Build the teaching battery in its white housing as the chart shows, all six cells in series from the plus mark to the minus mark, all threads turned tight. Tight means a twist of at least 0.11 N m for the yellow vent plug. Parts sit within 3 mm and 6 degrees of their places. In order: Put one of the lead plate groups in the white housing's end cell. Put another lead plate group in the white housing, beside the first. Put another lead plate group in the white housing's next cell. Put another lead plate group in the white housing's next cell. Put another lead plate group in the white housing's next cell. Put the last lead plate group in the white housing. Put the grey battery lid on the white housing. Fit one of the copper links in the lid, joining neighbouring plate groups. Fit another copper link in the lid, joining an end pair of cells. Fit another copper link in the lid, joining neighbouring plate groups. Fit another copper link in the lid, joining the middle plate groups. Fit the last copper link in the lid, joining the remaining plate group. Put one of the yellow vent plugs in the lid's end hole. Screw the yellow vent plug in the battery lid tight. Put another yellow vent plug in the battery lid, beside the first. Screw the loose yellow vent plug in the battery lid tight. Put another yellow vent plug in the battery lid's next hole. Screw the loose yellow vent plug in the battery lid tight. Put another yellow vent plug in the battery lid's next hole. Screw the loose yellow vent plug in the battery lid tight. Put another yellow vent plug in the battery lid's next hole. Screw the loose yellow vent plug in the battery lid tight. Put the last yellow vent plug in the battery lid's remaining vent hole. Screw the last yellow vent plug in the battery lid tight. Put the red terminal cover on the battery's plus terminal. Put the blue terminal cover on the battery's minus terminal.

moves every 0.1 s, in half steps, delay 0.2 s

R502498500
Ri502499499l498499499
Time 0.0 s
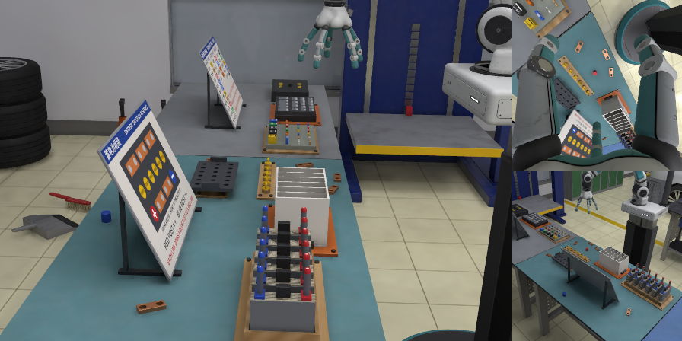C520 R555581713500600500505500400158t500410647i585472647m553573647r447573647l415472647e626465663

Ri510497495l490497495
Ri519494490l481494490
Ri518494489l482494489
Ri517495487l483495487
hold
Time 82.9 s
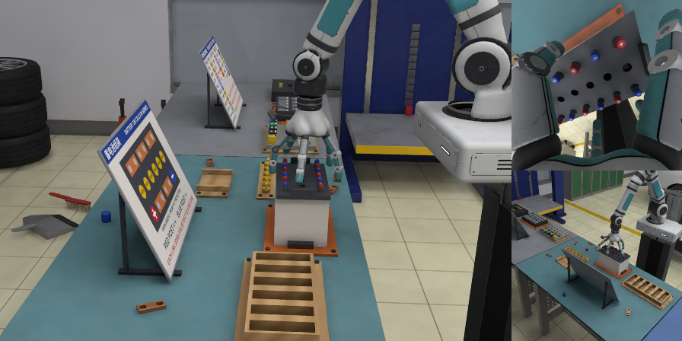C520 R534627622500600499598501520147t500418646i611465631m548566647r452566647l388465631e587478600

R522458559500458498500
R517470543500470498500
R509484522500484500500
hold
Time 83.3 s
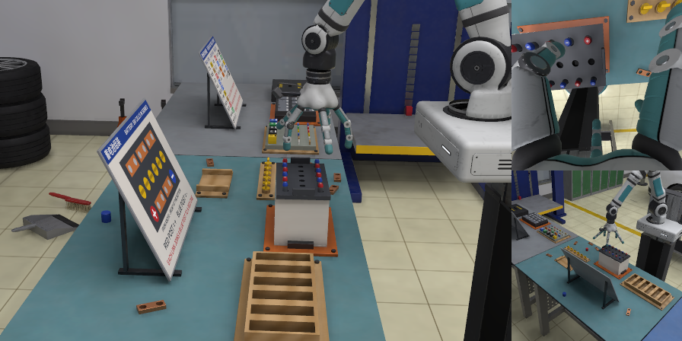C520 R540616636500600499585501553146t500419646i613463629m547566647r452565647l388463629e594475601

hold
hold
hold
hold
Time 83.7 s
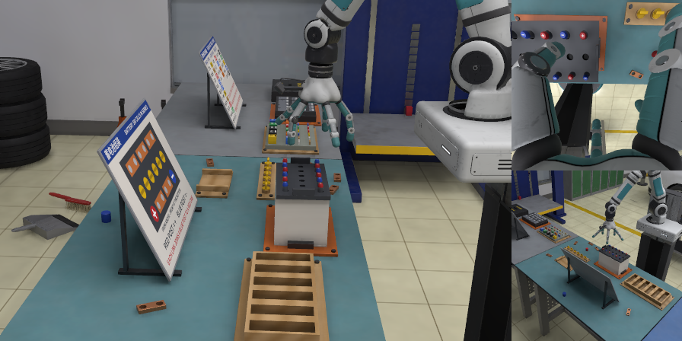C520 R540615638500600499582500557146t500419646i613463629m547566647r452565647l388463629e595475601

Rt500498500m501501500r499501500
Rt500495501m503503500r498504500
Rt500493500m504506500r496506500
Rt500493500m504506500r496506500
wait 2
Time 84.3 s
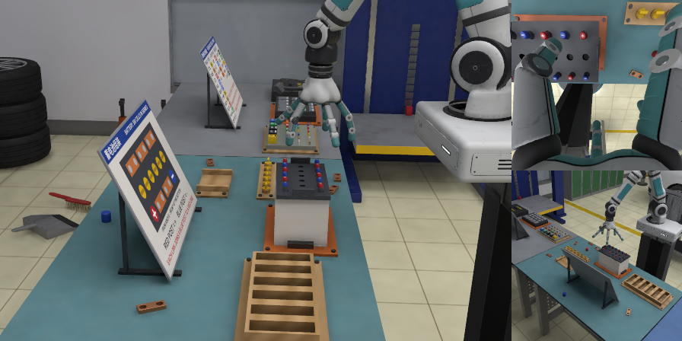C520 R540615638500600500582500557158t500412647i613463629m552572646r448572647l388463629e595475601

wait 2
R504504508500492500500t500503500m499498500r501498500
R507510516500482500500t500506500m497495500r503496500
R507512520500480500500t500509500m495493500r505493500
R507512520502480500500t500510500m494492500r506492500
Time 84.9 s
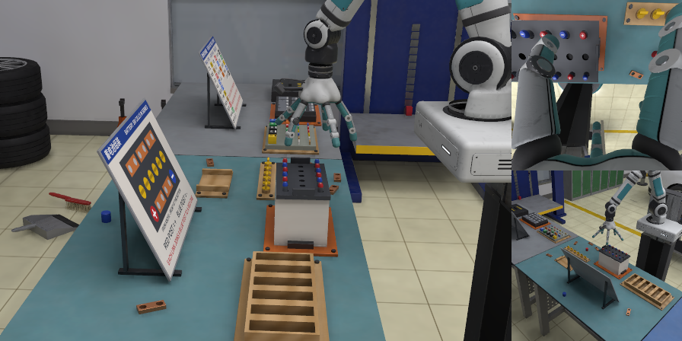C520 R541616639500600499580500560158t500412647i613463629m552572647r448571647l388463629e594476602

R509514520502478500500t500509500m494492500r506492500
R511516522500476500500t500507500m494492500r506492500
R511518528500472500500t500505500m494492500r506492500
R513520532500468500500t500505500m494491500r506492500
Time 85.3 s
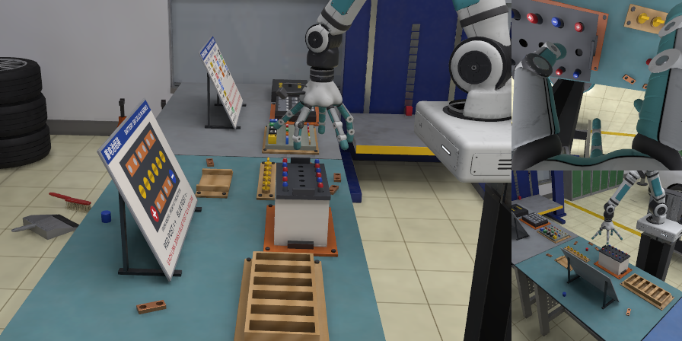C520 R542619644500600500569500573136t500424647i613463629m545561647r455561647l388463629e592477606

R513522532500466500500t500506500m493491500r506492500
R513522530500466500500t500507500m493491500r506492500
R513522532502466500500t500508500m493491500r506491500
R515522532502466500500t500508500m493491500r506491500
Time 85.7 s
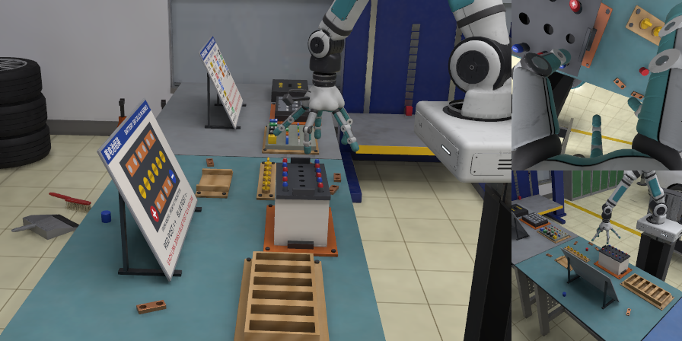C520 R545624650500600500549500587114t500431647i613463629m537551647r463552647l388463629e589480611

R515522532500464500500t500508500m493491500r507491500
R513524534500464500500t500508499m493491498r507491499
R513524534500464500500t500508500m493490494r507491496
R513522532500464500500t500509500m494490491r507491492
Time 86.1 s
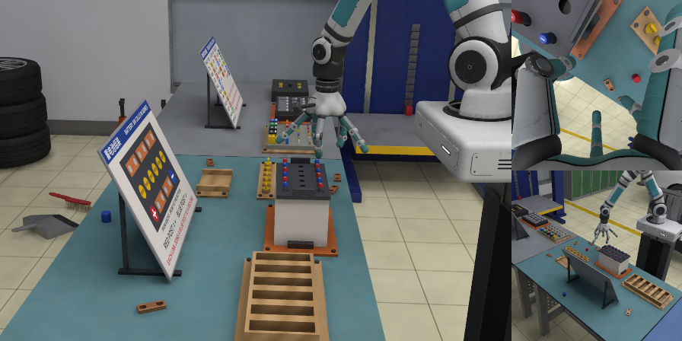C520 R547629658500600500524500597089t500442647i613463629m529540647r470541647l388463629e587483618

R515522532502466500500t500510500m494491489r506491489
R515524532502466500500t500511496m497496494r504494492
R513522532500464500500t500511492m498497495r503496494
R513522532500464500500t500510490r502497497
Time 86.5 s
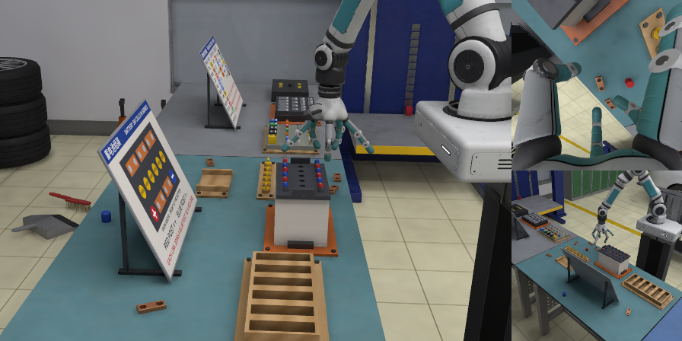C520 R550635665500600500497500600061t500453646i613463629m520527636r479529637l388463629e586487624

R515522534500464500500t500509491m500501500r500501500
R515524532500464500500t500508498i499500501m497496498r503496497l501501502
R513524532502466500500t500497503i499500500m499499500r500499499l499500500
R513522532502466500500t500499499r500499499
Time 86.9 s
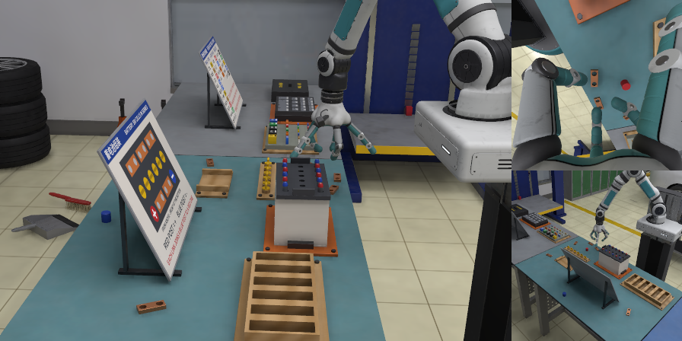C520 R553640673500600499470501595049t500467635i613463629m519526633r481526634l388463629e585492631

R515522532500464500500t500502497m499499499r501498499l501500500
R515522532500464500500t500508494i499500501m497495497r504495497l503501503
R513522532502464500500t500501497i504499496m501501500r500501500l498499498
R513522532502466500500t500499499i504499496
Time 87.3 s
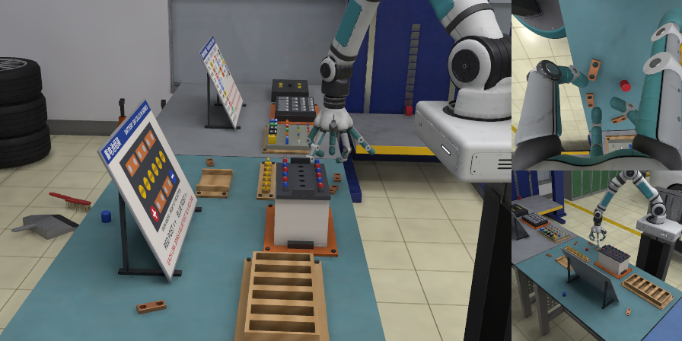C520 R556646680500600499445501584044t500469634i609465633m517524632r482524632l389464631e585497637

R513522530500466500500r498503502l497499497
R515522532500464500500i502499498
R515524532500464500500
R513522530502466500500
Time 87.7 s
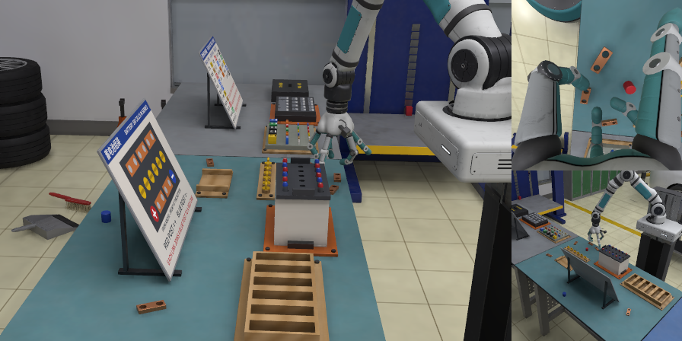C520 R558651688500600500425501566045t500469633i609465633m518525632r482525632l388463630e585502643

R511520528502468500500i504499496
R513520528500468500500
R513518528500468500500
R511518528500470500500
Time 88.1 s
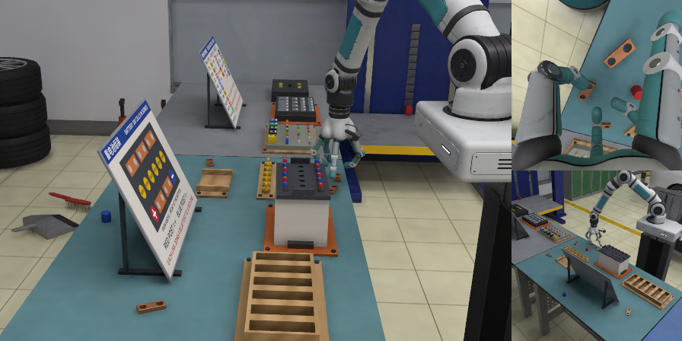C520 R561656695500600500410500544046t500469633i609465633m518525632r482525633l389464631e586508648

R509516524502474500500
R509514518502478502500
R508510514500482500500
R508508512500484500500
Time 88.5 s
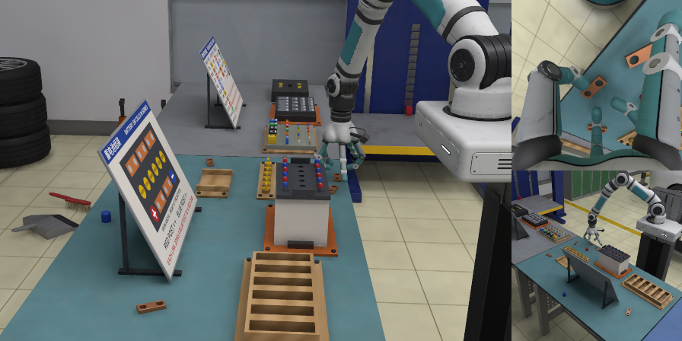C520 R563660701500600500403500524046t500469633i609465633m518525632r482525633l389464631e587512652

R506508514502484500500
R506508512500486500500
R504504506500492500500
hold
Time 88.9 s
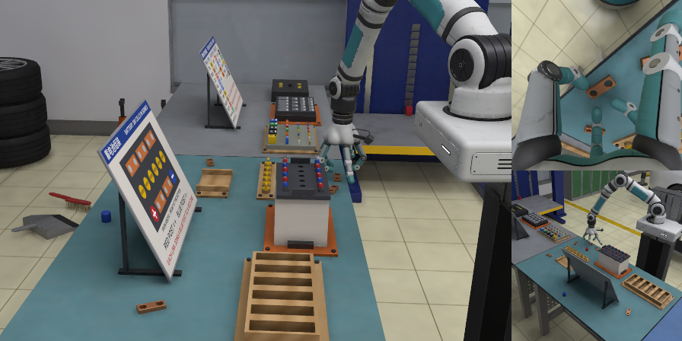C520 R564663704500600500401500511046t500469633i609465633m518525632r482525633l389464631e587515654

hold
hold
hold
hold
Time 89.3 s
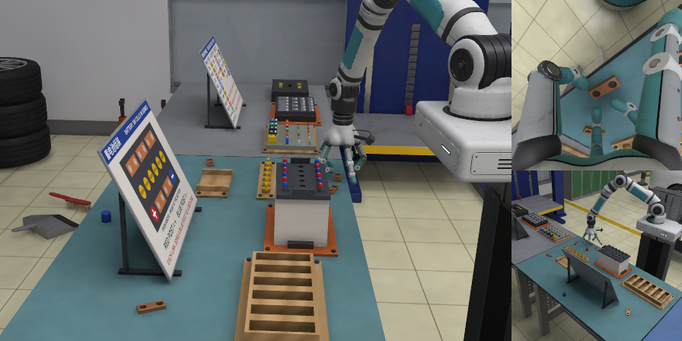C520 R565663705500600500400500509046t500469633i609465633m518525632r482525633l389464631e588515654

hold
R500498496
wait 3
R492510492t500502500m498497500r502497500
R486520486t500505500m496495500r504494500
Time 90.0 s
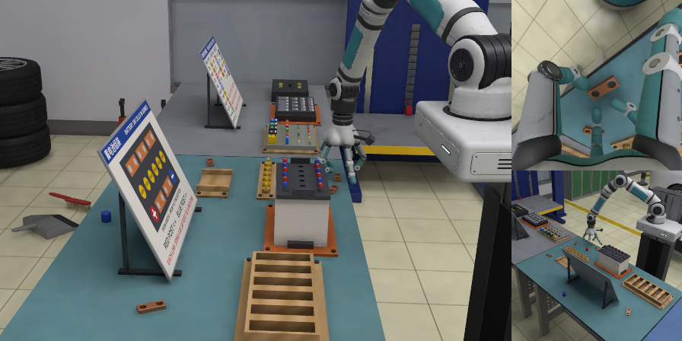C520 R564663704500600500400500509046t500469633i609465633m518525632r482525633l389464631e587515654

R488526488t500508500m494492500r506492500
R496524492t500510500m493491500r506491500
R500514496t500511500m493491500r506491500
Rt500504500m497496500r503495500
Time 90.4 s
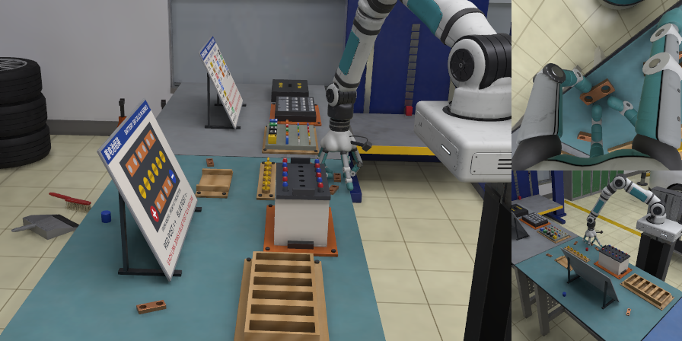C520 R562669703500600500400500509028t500477633i609465633m513518633r487517633l389464631e585519655

Rt500500499m500500499r500499499
Rt500502497i503499497m499498497r501498497l499500499
Rt500504497i500500499m498497497r502497497l502501502
Rt500505497i497501503m498496497r503496497l505502505
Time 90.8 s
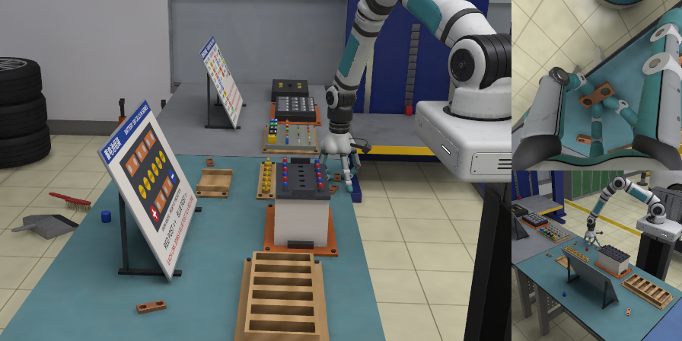C520 R562669703500600500400500509021t500480632i609465633m510515632r489515632l389464631e585519655

Ri495502504l507502506
Ri494502505l507502506
Ri493502505l506502504
R500496498r502495498l504501503
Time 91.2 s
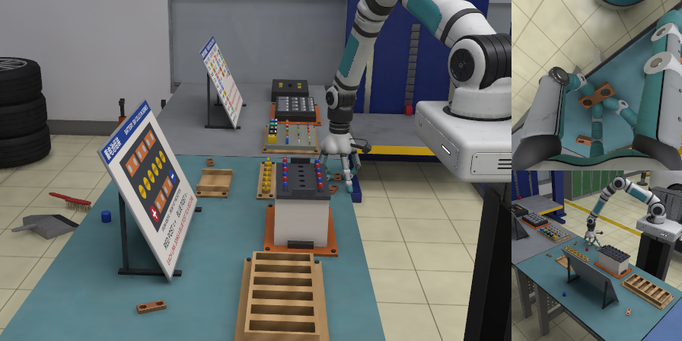C520 R562669702500600499400500509020t500481632i607465634m510515632r490515632l396466637e585519655

R500472496i493502505l504501503
R496446490r501495497l505502503
R491426462i494502504m498496498l501501501
R484416433500498500500i494502504l500501500
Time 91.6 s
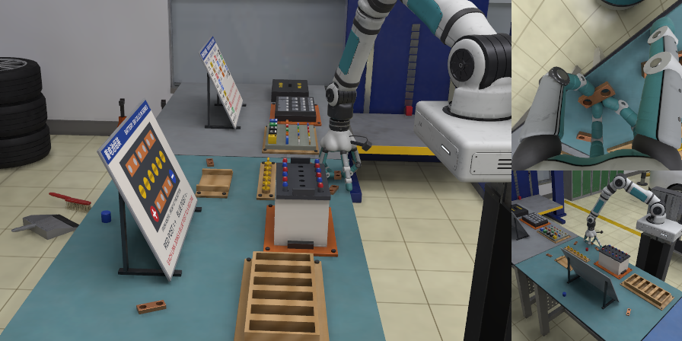C520 R562663702500600500400500509020t500481632i601467639m510515632r490514633l401468641e586514653

R479414417l501500501
R477416411500498500500i496501502m499495497l501500500
R477418409
R475420409498498500500
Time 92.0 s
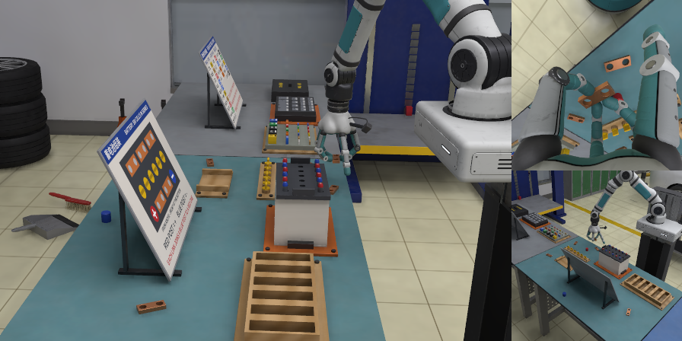C520 R557645685500600501400500508020t500481632i595469643m510514632r490514632l402468641e586497638

R475428403i498501501l503501502
R473438397498498500500i497501501l505502503
R471452391
R470466387498498500500i497501501r501495497l502501501
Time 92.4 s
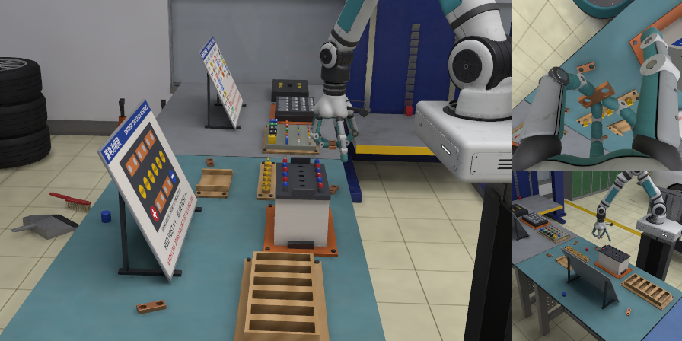C520 R552630664500600501400500507020t500481632i592470644m510514632r490514632l405469643e589484620

R468482383
R468494383498498500500l501500500
R470504385
R471508393498498500500m500495497l502500501
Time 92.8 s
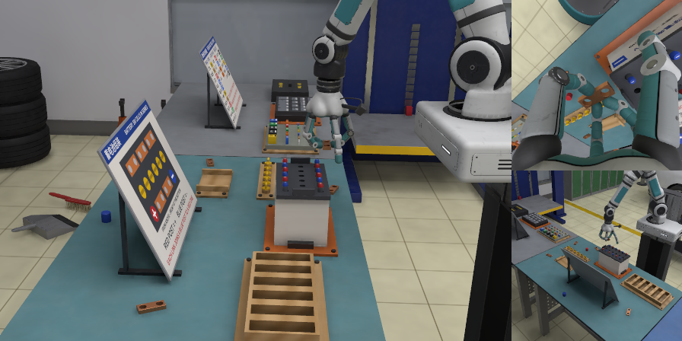C520 R545625639500600501400500505020t500481632i589471645m510514632r490514632l407470644e590478606

R477506417498498502500l503501501
R484504441498498502500
R493502470
hold
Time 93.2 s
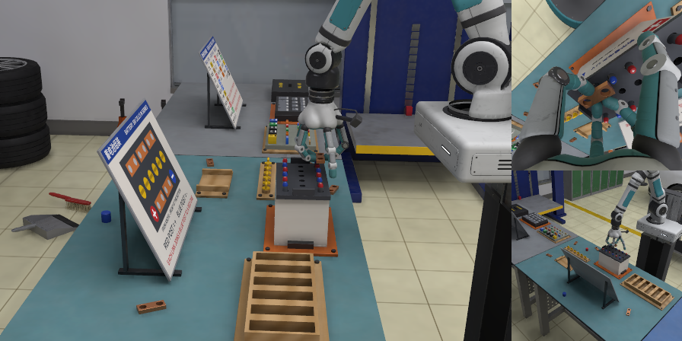C520 R539627621500600501400500504020t500481632i589471645m510514632r490514632l411471645e588477598

hold
hold
hold
Rr500494497
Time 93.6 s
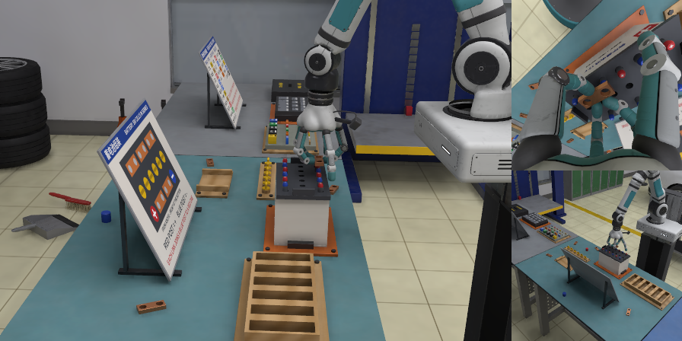C520 R539627620500600500400500504020t500481632i589471645m510514632r490514632l411471645e587477598

hold
R500500502
hold
hold
hold
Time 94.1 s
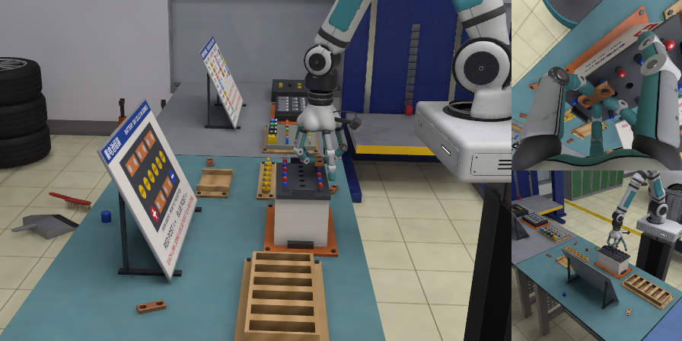C520 R539627620500600500400500504020t500481632i589471645m510514632r490514632l411471645e587477598

R502506500502498506500
R504512500502498512500
R504516500502498508500
R502520502
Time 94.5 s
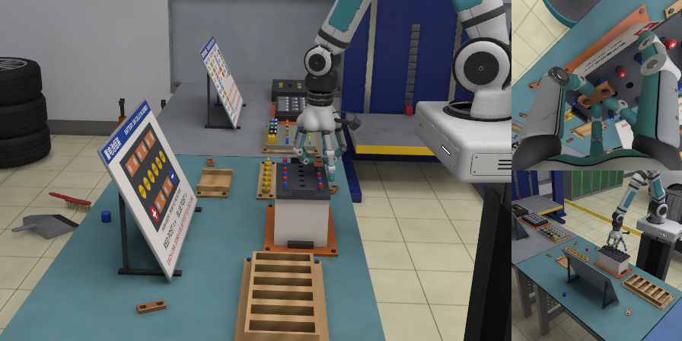C520 R539629620497600501400497503020t500481632i589471645m510514632r490514632l411471645e587478599

R500524500
R502524500
R502514500m501495498r500494496
hold
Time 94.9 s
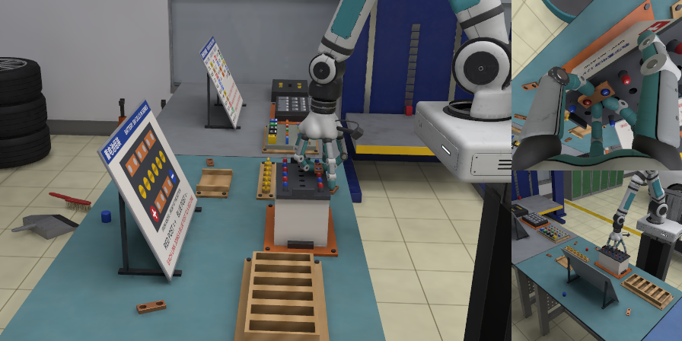C520 R539633620495600501400495502020t500481632i590470645m510514632r490514632l411471645e583480601

hold
Rt500502499m500498499r500497498
R502498500t500500499i500499500m499500500r500500501
Rt500499500i500499500m500501500r500501500
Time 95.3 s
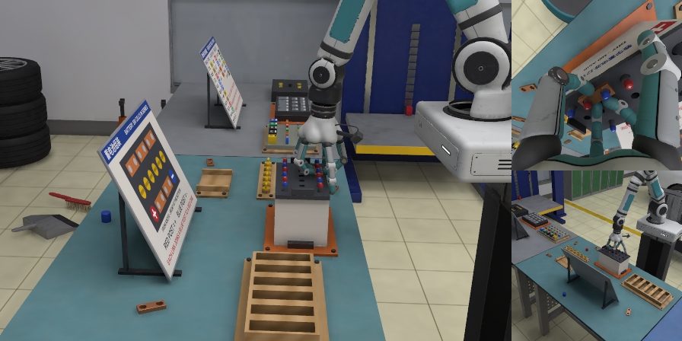C520 R539634620495600501400495502020t500481632i590470645m510514632r490514632l411471645e582480601

Rt500499500i500501500m501501500r499501500
Rt500499500i500501500
R502494502t500498500m502501500r499501500
R502474502t500494500i502500499m503504500r497504500l498499499
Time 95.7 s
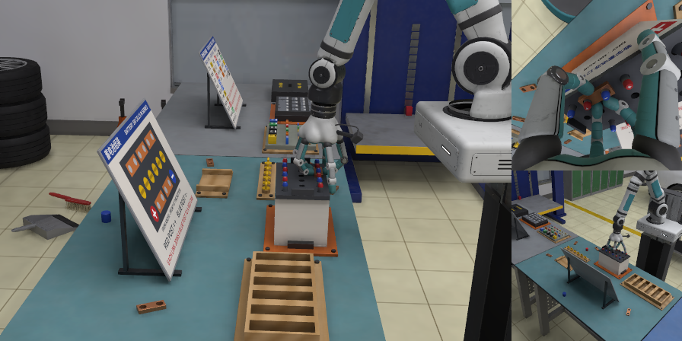C520 R539634620495600501400495502023t500479632i590470645m510515632r489515633l411471645e582480601

R504454506t500492500i506499497m506507500r494508500l488496494
R513446532500504500500t500491501i517495490m506509500r493509500l484495491
R522452563498510500500t500495500i514496491l485495490
R531472593498514498500t500498500i513496491m503504500l490497492
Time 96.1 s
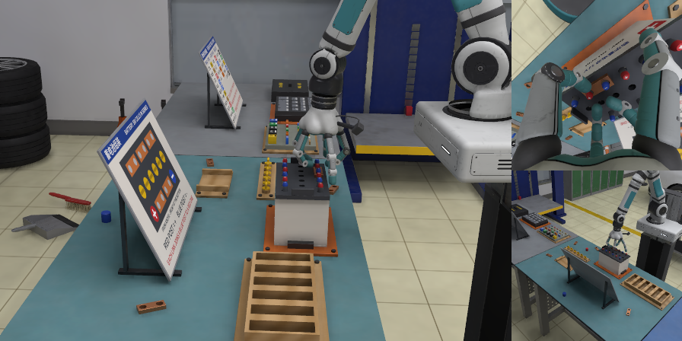C520 R540626623495600502400495503039t500471632i597468641m515522632r484522633l401468640e590476599

R537496609500516498500i509497493l492497493
R536522613500516496500l494498495
R537542609500516496500i503499497
R533562599500518496500
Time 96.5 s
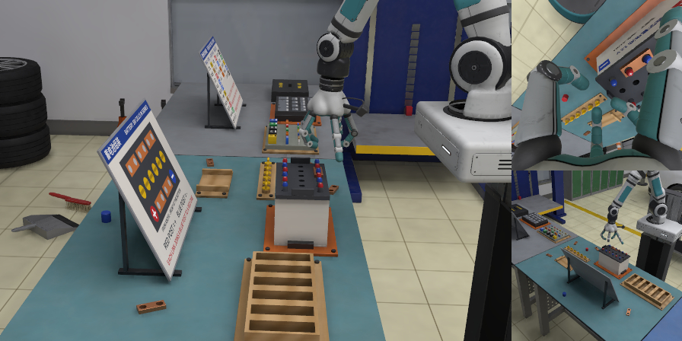C520 R547625644496600500401496515046t500469632i611464631m518525632r482525633l389464631e593478607

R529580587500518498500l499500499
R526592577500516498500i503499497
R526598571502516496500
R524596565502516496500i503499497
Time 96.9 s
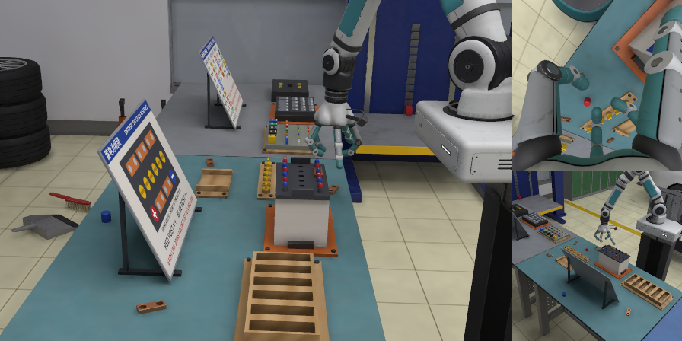C520 R554641664498600499404498527047t500469632i611464631m518525632r482525633l387463629e585489627

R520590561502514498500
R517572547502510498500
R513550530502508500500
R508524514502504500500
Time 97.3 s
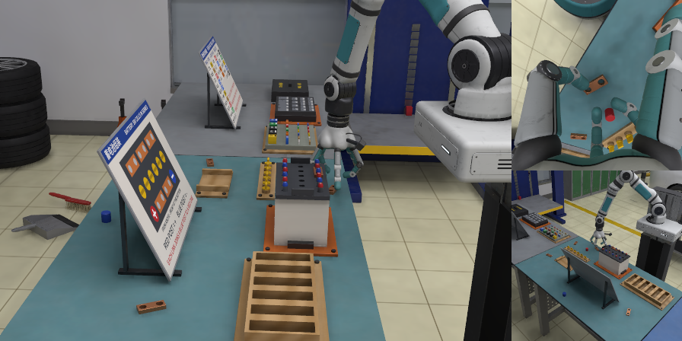C520 R558660677500600499407500537047t500469632i612463630m518525632r482525633l387463629e581504642

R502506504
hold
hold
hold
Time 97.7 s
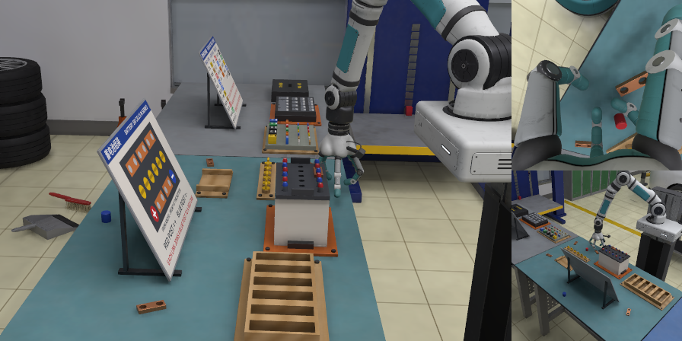C520 R559663679500600500408500538047t500469632i612463630m518525632r482525633l387463629e581507645

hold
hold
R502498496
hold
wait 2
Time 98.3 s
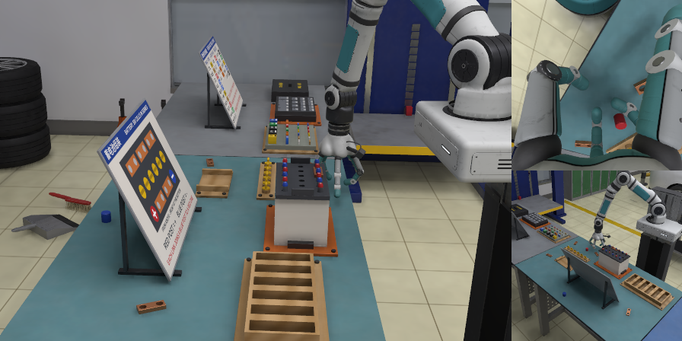C520 R559663679500600500408500538047t500469632i612463630m518525632r482525633l387463629e581507645

R500478498
R500462498
R502472498
R502490498
hold
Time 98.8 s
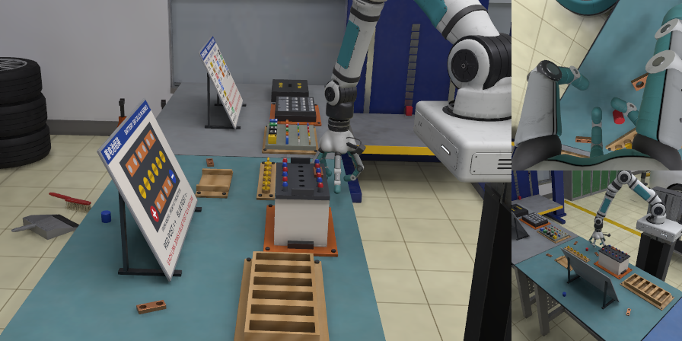C520 R559658679500600500408500538047t500469632i612463630m518525632r482525633l387463629e582503642

hold
B499498500
B497491500
B493481500
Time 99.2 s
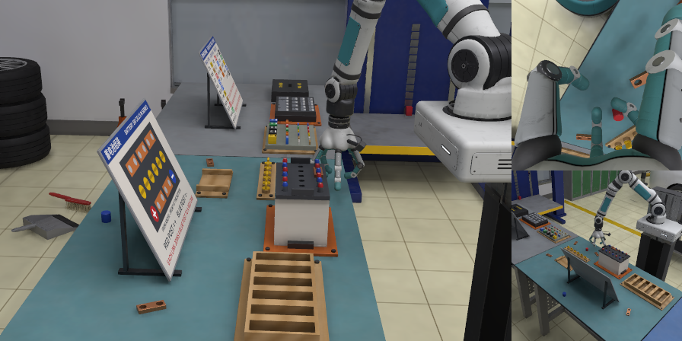C520 R559658679500600500408500538047t500469632i612463630m518525632r482525633l387463629e582503643

R502500504 B489472500
B486465500
B484459500
B482454500
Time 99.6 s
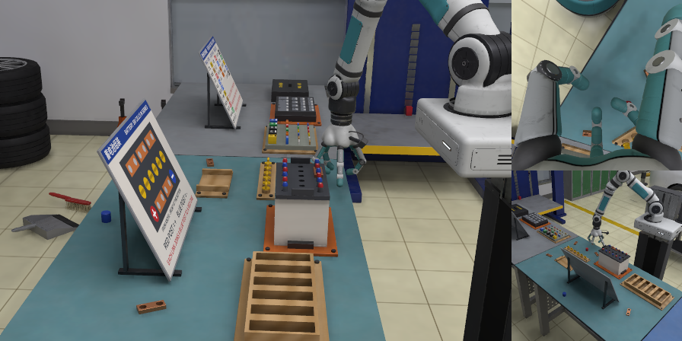C520 R563658690500600500408500538047t500469632i612463630m518525632r482525633l387463629e586503654

B481453500
B481453500
B482456500
B484460500
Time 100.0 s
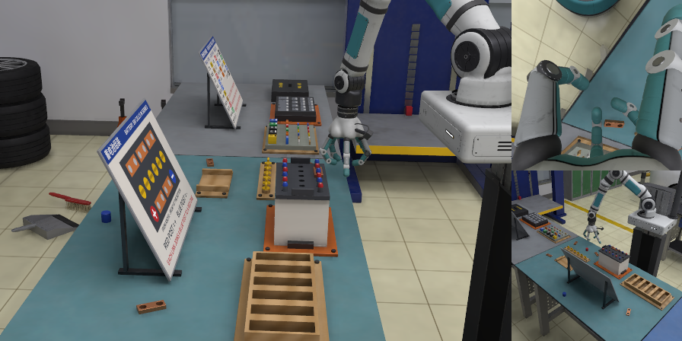C520 R570658711500600500408500538047t500469632i612463630m518525632r482525633l387463629e593503675

B487466499
B490474500
B494483500
hold
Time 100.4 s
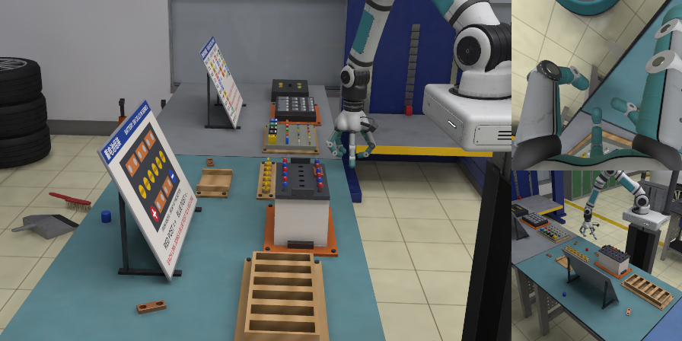C520 R575658727500600500408500538047t500469632i612463630m518525632r482525633l387463629e599503690

hold
hold
hold
hold
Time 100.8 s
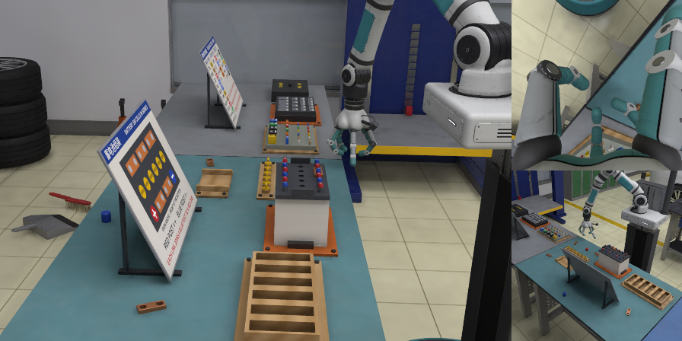C520 R575658728500600500408500538047t500469632i612463630m518525632r482525633l387463629e599503691

hold
hold
hold
R487494472500472500500
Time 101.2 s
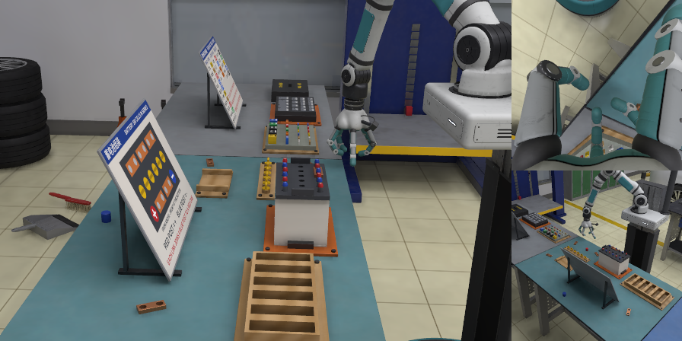C520 R576658729500600500408500539047t500469632i612463630m518525632r482525633l387463629e599503692

R470490445500440500500
R458486423500418500500
R453486412500406500500
R449488408500400500500
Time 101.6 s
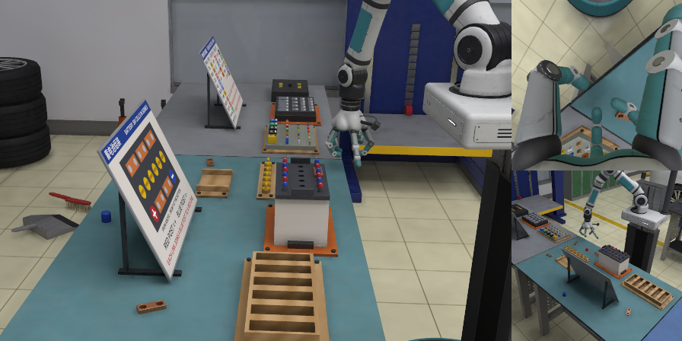C520 R570657718500600500400500501047t500469632i612463630m518525632r482525633l387463629e595501686

R449490406500400500500
R449492406498400502500
R451496406498400502500
R451496408498400500500
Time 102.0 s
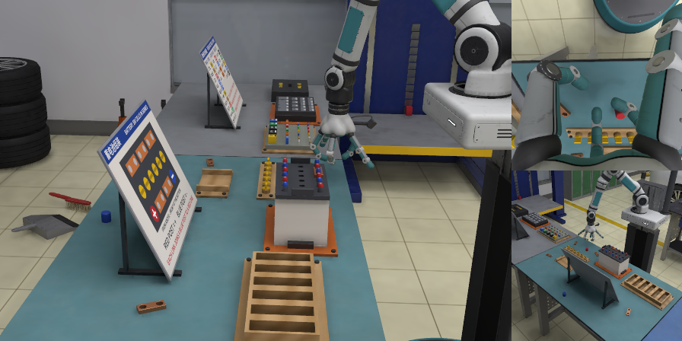C520 R558655698500600500427500431047t500469632i612463630m518525632r482525633l387463629e587497674

R451498408498400500500
R451502410498400502500
R455506415500400502500
R458514423500400500500
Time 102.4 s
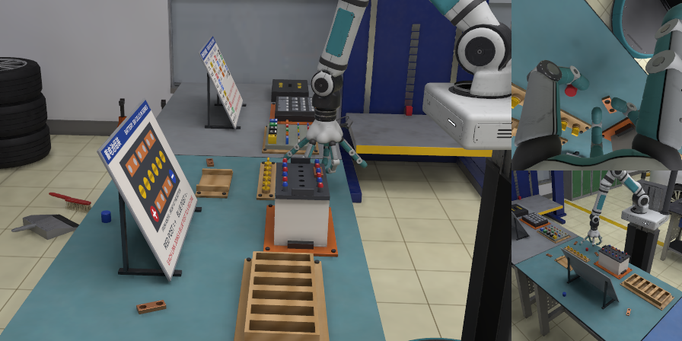C520 R547655678500600500496500400047t500469632i612463630m518525632r482525633l387463629e579497662

R464524433498402500500
R475534455498416500500
R487536476498436502500
R496524490498464502500
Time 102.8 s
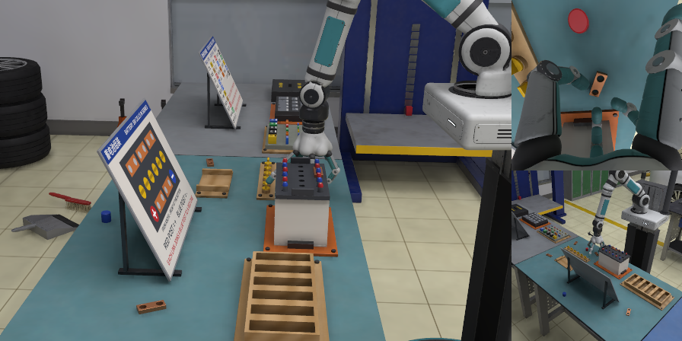C520 R539660664501600500562500422047t500469632i612463630m518525632r482525633l387463629e572502653

hold
hold
hold
hold
